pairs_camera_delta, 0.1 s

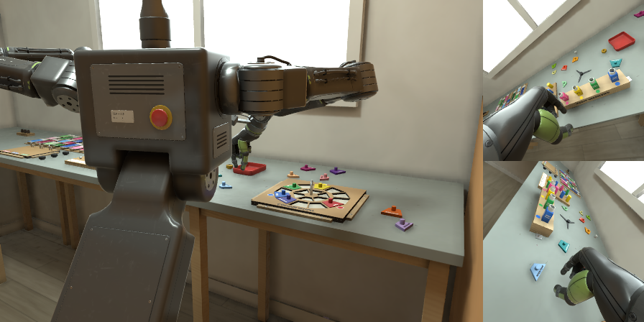R -7 14 1218, -1 97 24, -58 -20 79, 12, tips 15 28 124, 15 66 125, 6 44 74, -10 40 66, -21 39 59. L -414 -128 1197, 0 97 23, -28 22 -93, 13, tips 15 -27 124, 15 -66 126, 6 -43 74, -10 -40 66, -21 -39 59. Base. Camera 372, 0 -97 -23

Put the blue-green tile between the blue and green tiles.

R: position x=-39 y=-11 z=+48 rotation rx=+0.4 ry=+18.1 rz=+4.0 grip=+1 thumb thumb_x=+0 thumb_y=+0 thumb_z=+0 index index_x=+0 index_y=+0 index_z=+0 middle middle_x=+0 middle_y=+0 middle_z=+0 ring ring_x=+0 ring_y=+0 ring_z=+0 little little_x=+0 little_y=+0 little_z=+0 | L: position x=+0 y=+0 z=+0 grip=+1 thumb thumb_x=+0 thumb_y=+0 thumb_z=+0 index index_x=+0 index_y=+0 index_z=+0 middle middle_x=+0 middle_y=+0 middle_z=+0 ring ring_x=+0 ring_y=+0 ring_z=+0 little little_x=+1 little_y=+0 little_z=+0 | base forward=+0 left=+0 turn_left=+0.0
